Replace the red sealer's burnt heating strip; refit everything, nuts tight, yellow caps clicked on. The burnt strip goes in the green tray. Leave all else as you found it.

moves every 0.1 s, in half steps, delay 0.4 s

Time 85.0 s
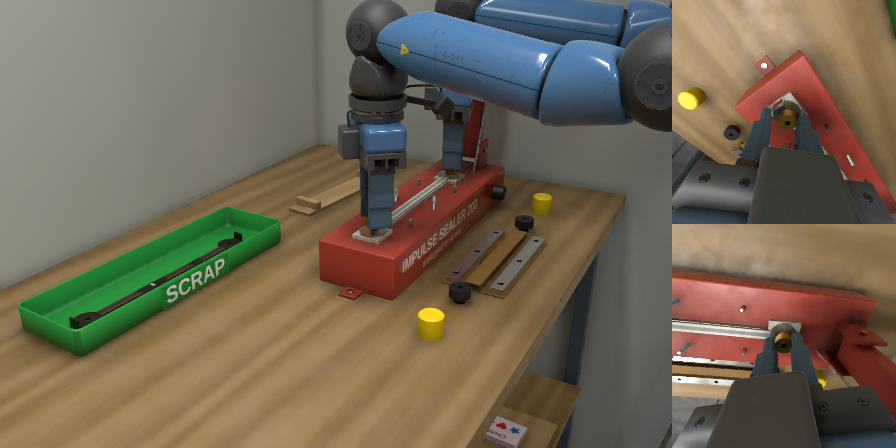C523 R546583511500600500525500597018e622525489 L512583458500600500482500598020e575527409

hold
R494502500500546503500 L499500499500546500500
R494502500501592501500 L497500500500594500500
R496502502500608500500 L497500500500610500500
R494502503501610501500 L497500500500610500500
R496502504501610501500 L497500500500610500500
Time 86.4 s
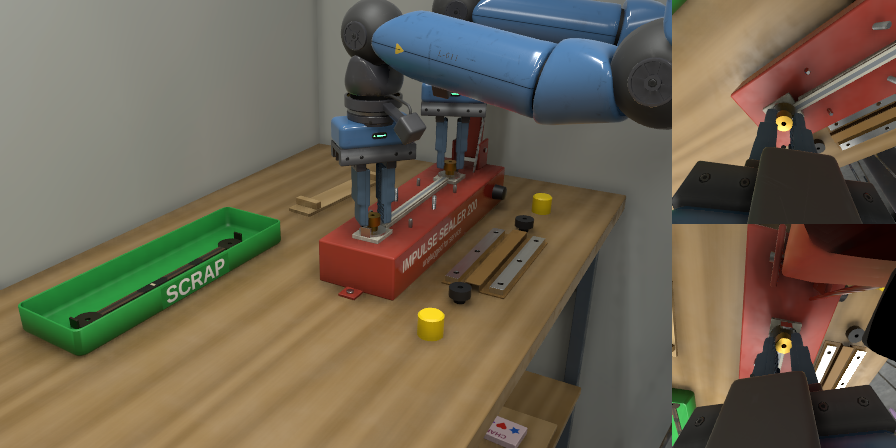C523 R545583511500600499589500454018e622525490 L512583458501600500600499494019e575527409

R504502501500602500500 L501500501500604500500
R504502501500564500500 L500500500501566501500
R506502500501524499500 L500500500501524501500
hold
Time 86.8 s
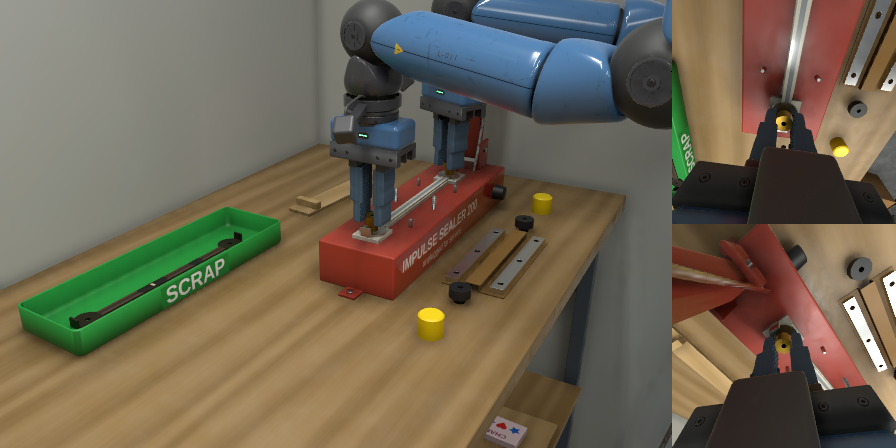C523 R544583511499600500526500403018e622525490 L512583458501600500563499422020e575527409

hold
R500500500500500500500
hold
hold
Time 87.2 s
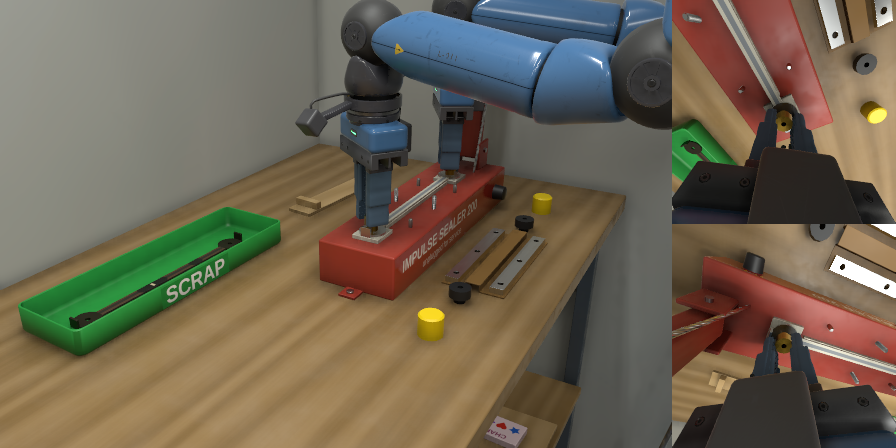C523 R544583511499600500497500400018e622525490 L512583458500600500537500407019e575527409

hold
R503500500500500500512 L501500501500544500500
R506500500499490499500 L501500501500582500500
R506500500500450497500 L500500500500558500500
R506500500501408499500 L500500500500522500500
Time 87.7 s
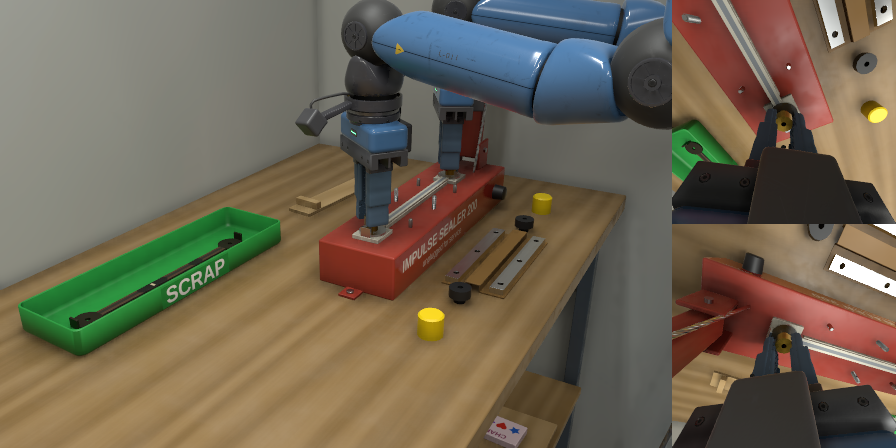C523 R544583511499600500497500400018e622525490 L512583458500600500533500405019e575527409

R501500499500388500500
R501500499500386500500
R500500500500384500500 L500500500500504500500
R500500500500384500500
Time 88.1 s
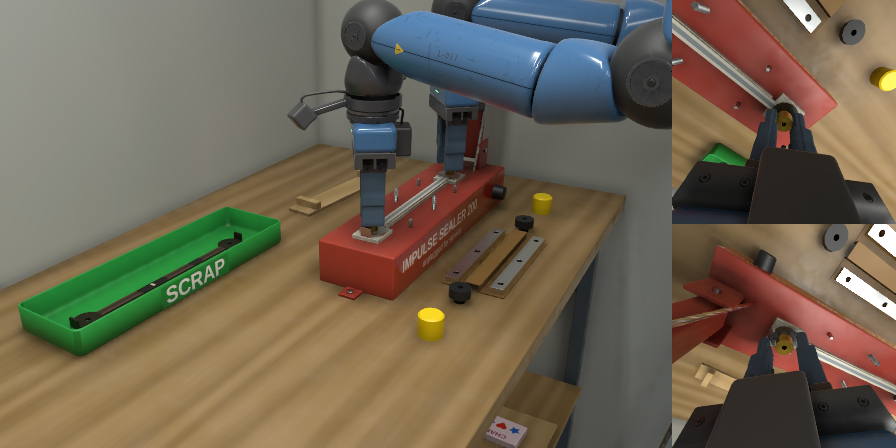C523 R545583511500600500544500410030e622525490 L512583458500600500499500400019e575527409

R500500500500384500500
R500498500500384500500
R500498500500384500500
R500500500500384500500
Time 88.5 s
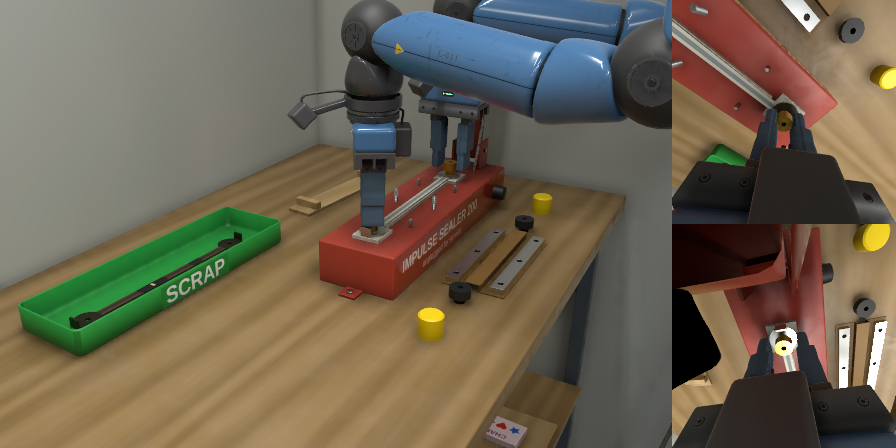C523 R545583511500600500597500477030e622525490 L512583458500600500499500400019e575527409

R500500500500384500500
R500500500500384500500
R500500500500384500500
R500500500501384499500
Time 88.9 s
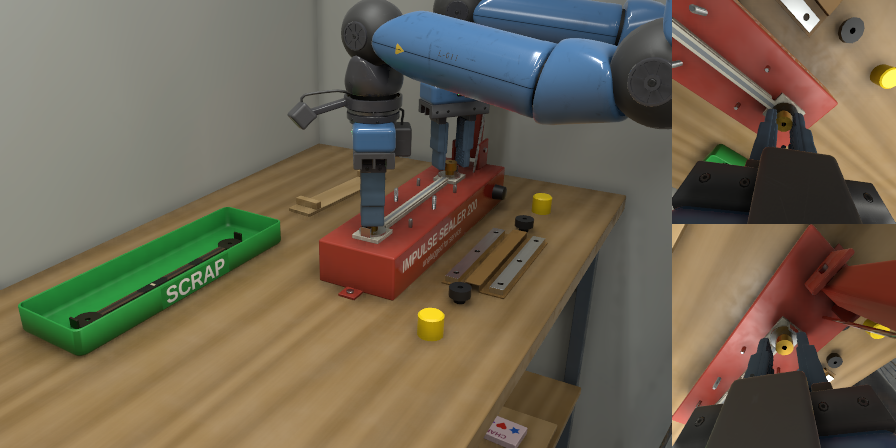C523 R545583511499600500579500561030e622525490 L512583458500600500499500400019e575527409

R500500500501386499500
R500498500500392500500
R500498500500432500500
hold
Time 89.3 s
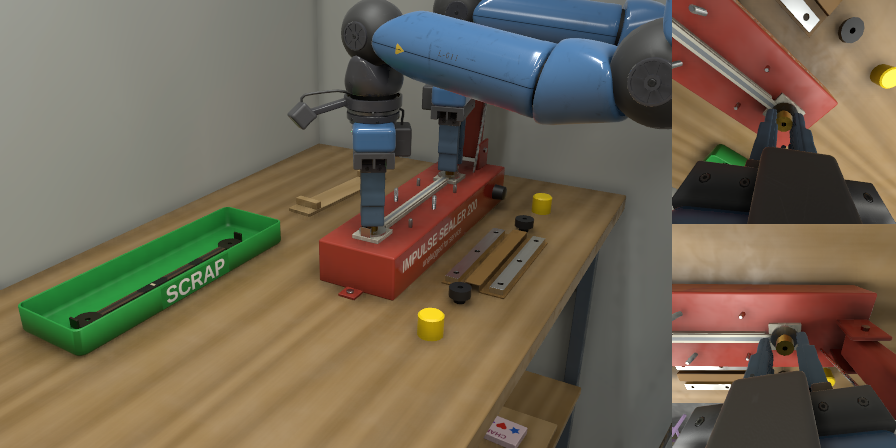C523 R545583511500600500503500600030e622525490 L512583458500600500498500400019e575527409

hold
R500500500
L500500500500508500500
L500500500500546500500
